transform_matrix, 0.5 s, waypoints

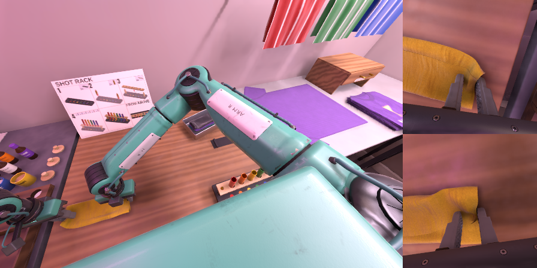R 361 210 834, -1 10 -100, -6 -99 -10, 24. L 374 415 834, 0 -10 -99, 6 99 -10, 20. Base. Camera 125 -24 1418, 60 -22 -77, -35 -94 0
right matrix: 0.998 -0.065 -0.010 0.361 -0.063 -0.993 0.099 0.210 -0.016 -0.098 -0.995 0.834; gripper: 0.024
left matrix: -0.998 0.057 0.003 0.374 0.057 0.993 -0.104 0.415 -0.009 -0.104 -0.995 0.834; gripper: 0.020
base: 0.000 0.000 0.000

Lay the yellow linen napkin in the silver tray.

right matrix: 0.998 -0.068 -0.012 0.362 -0.066 -0.989 0.129 0.216 -0.020 -0.128 -0.992 0.832; gripper: 0.019
left matrix: -0.998 0.057 0.001 0.374 0.057 0.991 -0.120 0.410 -0.007 -0.120 -0.993 0.832; gripper: 0.012
